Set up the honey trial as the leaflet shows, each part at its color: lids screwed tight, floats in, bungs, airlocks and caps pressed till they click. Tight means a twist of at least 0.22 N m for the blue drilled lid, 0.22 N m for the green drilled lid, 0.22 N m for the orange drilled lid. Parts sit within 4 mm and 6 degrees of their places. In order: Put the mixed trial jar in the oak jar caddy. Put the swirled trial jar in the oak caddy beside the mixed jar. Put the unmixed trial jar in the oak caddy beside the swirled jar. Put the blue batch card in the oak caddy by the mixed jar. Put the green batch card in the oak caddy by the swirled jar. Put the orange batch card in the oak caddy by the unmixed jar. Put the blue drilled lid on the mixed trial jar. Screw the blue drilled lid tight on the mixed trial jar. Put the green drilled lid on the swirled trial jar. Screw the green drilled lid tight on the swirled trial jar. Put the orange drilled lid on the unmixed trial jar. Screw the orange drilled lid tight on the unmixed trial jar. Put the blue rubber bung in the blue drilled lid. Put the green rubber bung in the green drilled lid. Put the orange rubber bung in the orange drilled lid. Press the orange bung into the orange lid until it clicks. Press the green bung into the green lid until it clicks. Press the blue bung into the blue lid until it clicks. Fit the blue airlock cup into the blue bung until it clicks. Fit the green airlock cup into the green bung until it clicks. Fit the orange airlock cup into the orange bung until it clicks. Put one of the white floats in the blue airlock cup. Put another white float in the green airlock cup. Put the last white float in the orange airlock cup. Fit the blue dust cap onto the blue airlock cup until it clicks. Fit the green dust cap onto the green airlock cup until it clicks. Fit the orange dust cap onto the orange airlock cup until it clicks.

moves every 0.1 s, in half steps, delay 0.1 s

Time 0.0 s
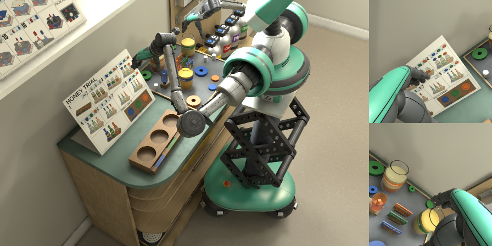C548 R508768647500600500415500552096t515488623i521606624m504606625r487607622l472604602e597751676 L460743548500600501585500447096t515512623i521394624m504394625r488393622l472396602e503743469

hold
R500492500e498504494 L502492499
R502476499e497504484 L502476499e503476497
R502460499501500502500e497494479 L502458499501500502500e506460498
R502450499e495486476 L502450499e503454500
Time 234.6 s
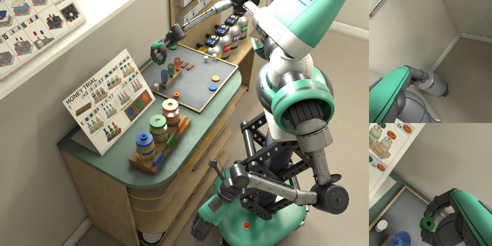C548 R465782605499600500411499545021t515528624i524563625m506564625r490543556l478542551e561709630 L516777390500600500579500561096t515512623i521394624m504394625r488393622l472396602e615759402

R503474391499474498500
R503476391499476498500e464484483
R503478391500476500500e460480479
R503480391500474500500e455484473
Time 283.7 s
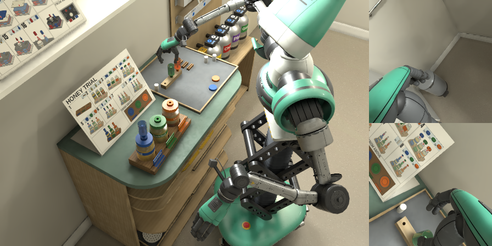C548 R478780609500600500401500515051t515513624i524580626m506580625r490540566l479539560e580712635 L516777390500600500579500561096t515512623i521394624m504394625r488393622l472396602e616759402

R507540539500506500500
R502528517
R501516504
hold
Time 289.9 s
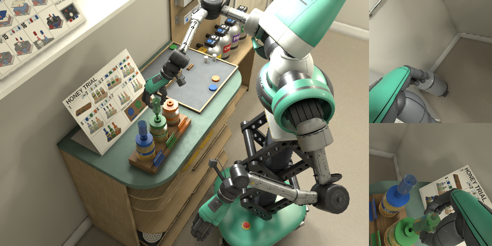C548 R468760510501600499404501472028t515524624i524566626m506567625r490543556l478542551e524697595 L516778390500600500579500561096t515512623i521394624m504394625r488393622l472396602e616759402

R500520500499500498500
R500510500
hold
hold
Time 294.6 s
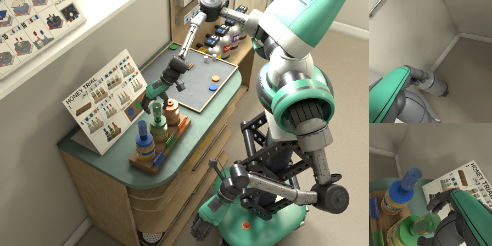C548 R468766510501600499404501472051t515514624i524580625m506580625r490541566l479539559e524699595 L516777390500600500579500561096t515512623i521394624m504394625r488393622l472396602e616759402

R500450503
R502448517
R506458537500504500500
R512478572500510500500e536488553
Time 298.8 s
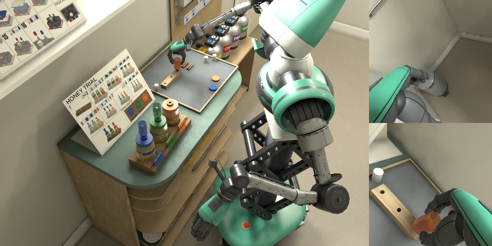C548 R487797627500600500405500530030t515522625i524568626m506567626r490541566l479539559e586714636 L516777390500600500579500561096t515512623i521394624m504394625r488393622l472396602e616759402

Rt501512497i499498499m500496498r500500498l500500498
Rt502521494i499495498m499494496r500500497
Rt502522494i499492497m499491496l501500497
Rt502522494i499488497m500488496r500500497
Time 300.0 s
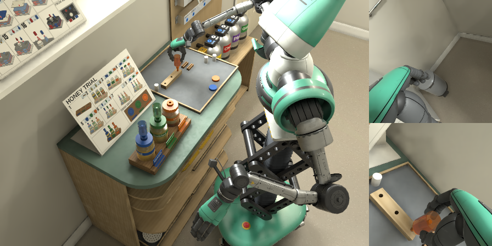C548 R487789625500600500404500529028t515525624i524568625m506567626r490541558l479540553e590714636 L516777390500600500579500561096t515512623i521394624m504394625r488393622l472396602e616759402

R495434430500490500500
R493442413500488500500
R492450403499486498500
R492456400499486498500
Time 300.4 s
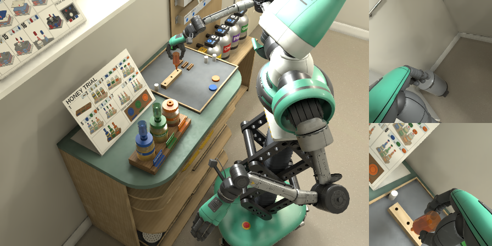C548 R486776607500600500402500521028t516525624i524568625m506567626r490542556l478541551e587713636 L516777390500600500579500561096t515512623i521394624m504394625r488393622l472396602e616759402

R491460399500486500500
R493462397500486500500
R493464397499486498500
R493464397500486500500
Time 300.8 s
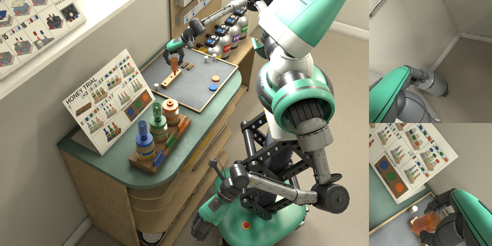C548 R484767585500600500401500511028t516525624i524568625m506567626r490542556l478541551e576710635 L516777390500600500579500561096t515512623i521394624m504394625r488393622l472396602e616759402

R491464396500486500500e430476484
R493466395499486498500e426470477 Le500494500
R493468395499486498500e422468472
R493474395500486500500e425470462
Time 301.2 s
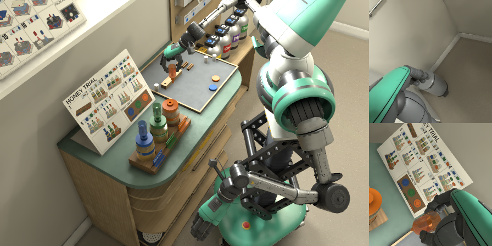C548 R483760562500600500400500500028t516525624i524568625m506567626r490542556l478541551e560704630 L516778390500600500579500561096t515512623i521394624m504394625r488393622l472396602e616758402

R491472393498486501500e423472458
R493478397500486500500e425476451
R493486410500488500500e435476450
R495500430498490501500
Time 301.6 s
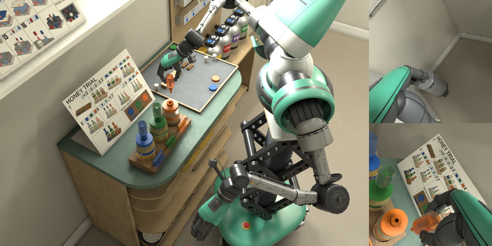C548 R481756540500600501400500490028t516525624i524568625m506567626r490542556l478541551e544698619 L516778390500600500579500561096t515512623i521394624m504394625r488393622l472396602e616759402

R498508459
R498510483
hold
R500502500
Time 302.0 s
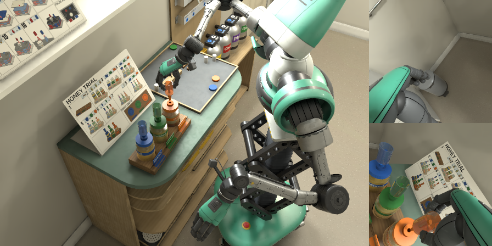C548 R480758534500600500401500488028t516525624i524568625m506567626r490542556l478541551e540698616 L516777390500600500579500561096t515512623i521394624m504394625r488393622l472396602e616759402

hold
hold
R503512500
R504524499498500501500
R503526500
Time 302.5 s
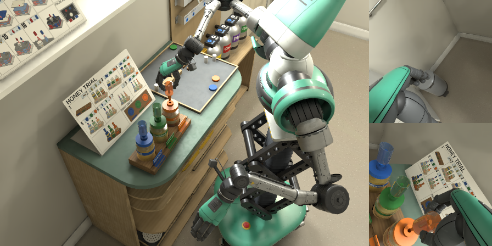C548 R481760534500600500401500488028t516525624i524568625m506567626r490542556l478541551e540699616 L516778390500600500579500561096t515512623i521394624m504394625r488393622l472396602e616759402

R500522500
hold
hold
hold
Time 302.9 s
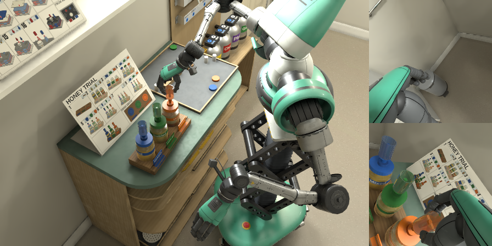C548 R481763534499600499401499488028t516525624i524568625m506567626r490542556l478541551e540701616 L516778390500600500579500561096t515512623i521394624m504394625r488393622l472396602e616759402

Rt501526492i498486496m500486495r500501500
R500502500t503540482i497478492m499479490
R500508500t505547476i496474490m499475488
R500514500t505548476i496474490
R500518500m498474488
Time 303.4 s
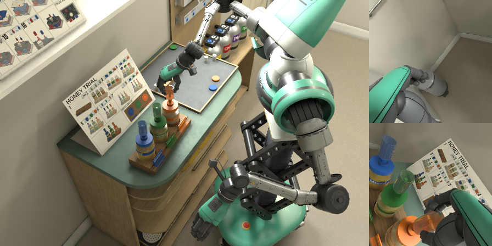C548 R481764534499600499401499488027t515525624i525567625m508567625r490543556l478541551e539701616 L516777390500600500579500561096t515512623i521394624m504394625r488393622l472396602e616759402

R500518500t507548475m496475488
R501518502
R501524502t514548475i494478491
R501532502e497504500
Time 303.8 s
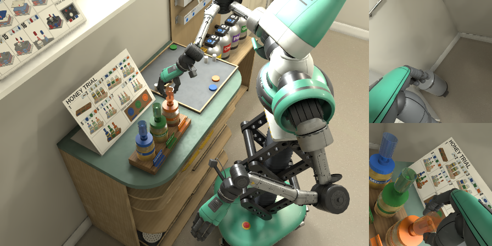C548 R481766534498600499401498488025t508525624i527564625m513567625r490543556l478541551e539702616 L516777390500600500579500561096t515512623i521394624m504394625r488393622l472396602e616759402

R503536503t513547476i494479491
R503534503
R503534503
hold
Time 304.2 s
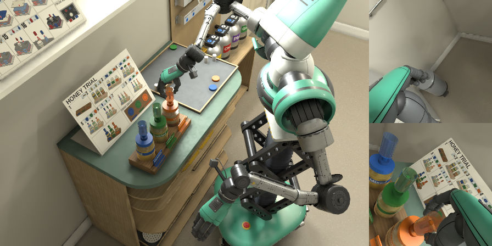C548 R481767534497600499401497488025t506525623i526563624m512567624r490543556l478541551e539702615 L516777390500600500579500561096t515512623i521394624m504394625r488393622l472396602e616759402

hold
R504520505
R504510505
R503500503
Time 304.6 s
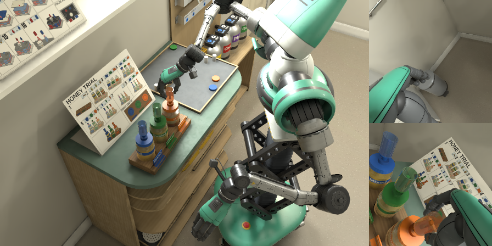C548 R481767534498600499401498488025t505525623i526563624m512567624r490543556l478541551e539702615 L516778390500600500579500561096t515512623i521394624m504394625r488393622l472396602e616759402

R503494503
R504492502
hold
hold
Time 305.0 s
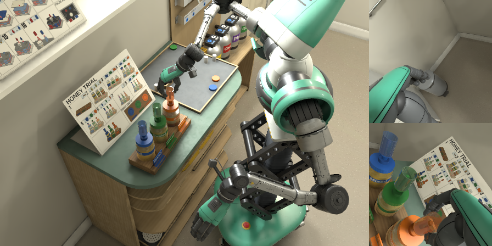C548 R481767534499600499401499488025t506525623i526563624m512567625r490543556l478541551e539702616 L515777390500600500579500561096t515512623i521394624m504394625r488393622l472396602e616759402

hold
Rt511538486i496484495m494480492
R500494500t504514497i498495498m497493498
Rt500499500i500501500m501500500
Rt500499500m502501500
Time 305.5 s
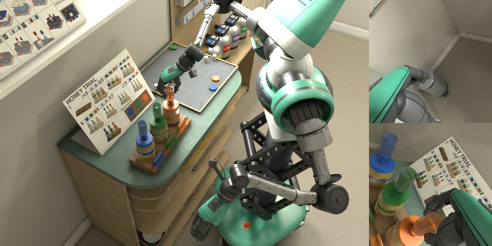C548 R481766534499600499401499488027t506524624i526564625m510567625r490543556l478541551e539702616 L515777390500600500579500561096t515512623i521394624m504394625r488393622l472396602e616759402

Rt500499500i500501500m502502500
Rt500499500i500502500
Rt502495499i500506500m500505499r500499501l500499501
Rt506490500i499513501m498510500r500497503l501498503
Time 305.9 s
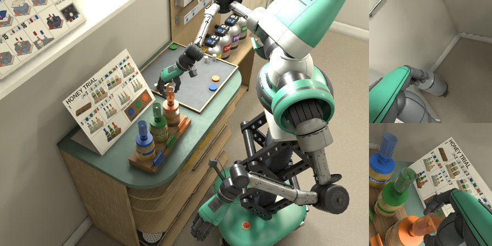C548 R481766534499600499401499488032t506521624i526567625m512569625r490543556l478541551e539702616 L516777390500600500579500561096t515512623i521394624m504394625r488393622l472396602e616759402

Rt507491501i498513501m497510500r500498506l500498505
Rt506495501i498508500m496506500r500499504
Rt504500501i499502500m497502500r500500503
Rm498501500r500500502l501500502
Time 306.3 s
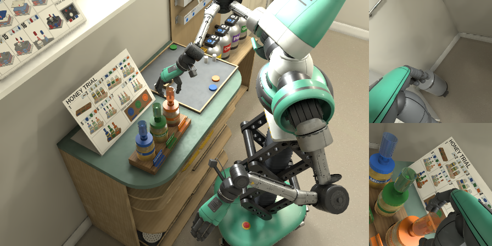C548 R481766534499600499401499488052t513512624i524580625m508579625r490540561l478539556e539702616 L516778390500600500579500561096t515512623i521394624m504394625r488393622l472396602e616759402

Rm499500500r500500502
Rm499500500r500500502l501500502
Rr500500502l500500502
Rr500500502
Rr500500502
R500496500l500500501
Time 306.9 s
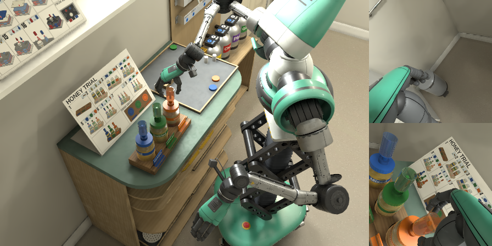C548 R481766534499600499401499488051t514514625i524579625m506580625r490540565l479539559e539702616 L516777390500600500579500561096t515512623i521394624m504394625r488393622l472396602e616759402

R500476500
R500454500
R500448500
R499452498e503478497
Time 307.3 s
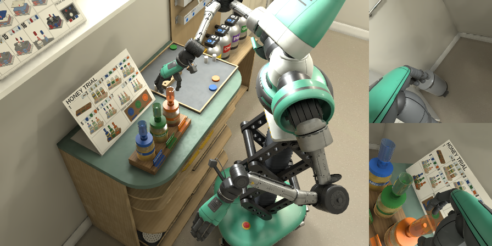C548 R481758534499600499401499488051t514514625i524579625m506580625r490540566l478539560e540699616 L516777390500600500579500561096t515512623i521394624m504394625r488393622l472396602e616759402

R497472500
R499488498
hold
R500500500
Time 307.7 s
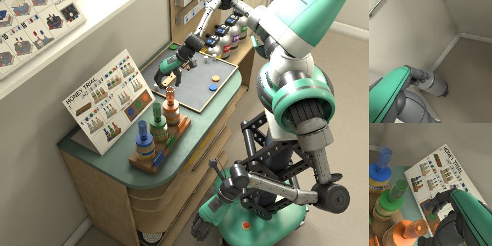C548 R481755534499600499401499488051t514514625i524579625m506580625r490540566l478539560e540697616 L516778390500600500579500561096t515512623i521394624m504394625r488393622l472396602e616759402

hold
Rt501497500i499504501m500495499
Rt500490501i496513501m499482489
Rt500481500i494521500m499469471
Rt500478498i494521497m500470458
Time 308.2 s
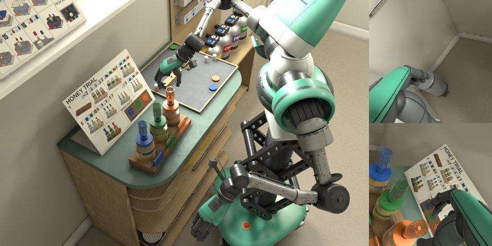C548 R481755534499600499401499488058t515504626i521593627m505560613r490540566l478539560e540697616 L516777390500600500579500561096t515512623i521394624m504394625r488393622l472396602e616759402

Ri495513497m501485464
Rm501495479
Rt500497499m500499492
Rm500499496
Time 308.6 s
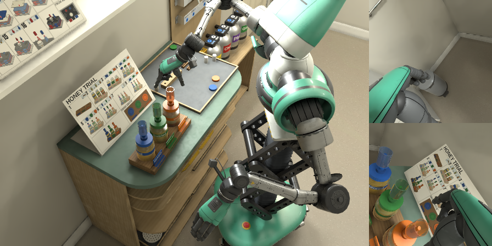C548 R481755534499600499401499488071t515489623i516605624m506544576r490540566l478539560e540697616 L516777390500600500579500561096t515512623i521394624m504394625r488393622l472396602e616759402

hold
R500498503t500508502i499497501m500500499
R496492514500502500500t500513502i499492502
R491488529500504500500t500516501i499489501
R481506554500514500500t500512500i500488501
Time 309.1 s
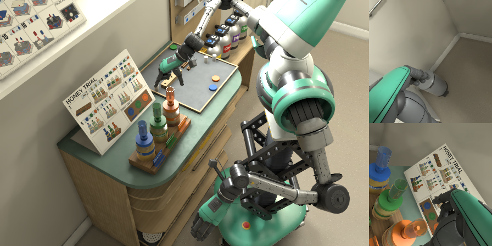C548 R480754536499600499401499489059t515498625i515600625m506544574r490540566l478539560e542697618 L516778390500600500579500561096t515512623i521394624m504394625r488393622l472396602e616759402

R474534576500524500500t500509500i500489500
R470558593500532500500t500511500i500489500
R465568603500538500500t500513500i500490500e524524521
R463574607502540499500t500511500i500490500e518518514
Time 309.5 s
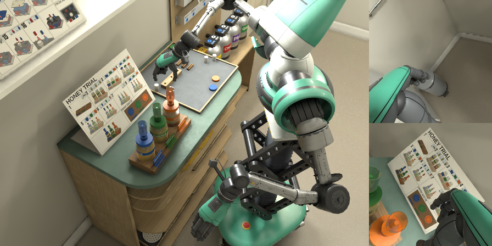C548 R474762553499600499400499508038t515512625i515585626m506544574r490540566l478539560e548703623 L516777390500600500579500561096t515512623i521394624m504394625r488393622l472396602e616759402

R463574607502538499500t500508500i500489500
R465574605500538500500t501503499i501494499
R466578604500540500500t502520495i503479495m500500498r500500498l501501498
R467582598501540502500t500501500i500497500m500500501r499500500l501500500
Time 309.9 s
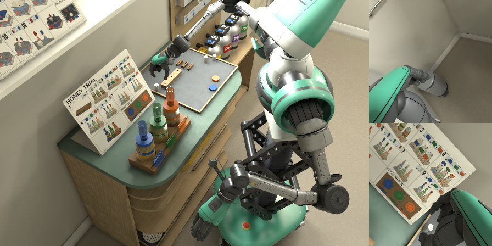C548 R466779576500600499407500537022t515521624i516574625m506544574r490540566l478539560e550708624 L516777390500600500579500561096t515512623i521394624m504394625r488393622l472396602e616759402

R470584587501536502500t500510498i500489498m500500499r500500499l500500499e481520487
R479580564500528500500t499491502i498507502m500500501r500500501l500500501
R486566536500518500500
R493546517
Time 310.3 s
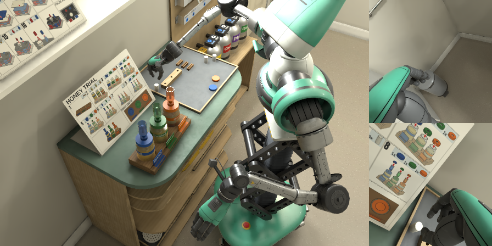C548 R461796593501600499418501558013t515527623i516567624m506544574r490540565l479539559e546713622 L515777390500600500579500561096t515512623i521394624m504394625r488393622l472396602e616759402

R498524504501502502500
R500510500
hold
hold
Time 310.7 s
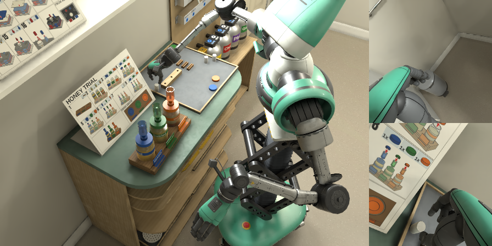C548 R460801595500600500420500560020t515522624i515571625m506544574r490540566l479539560e545714621 L516777390500600500579500561096t515512623i521394624m504394625r488393622l472396602e616759402

hold
hold
R502514499
R502530499
R502534499
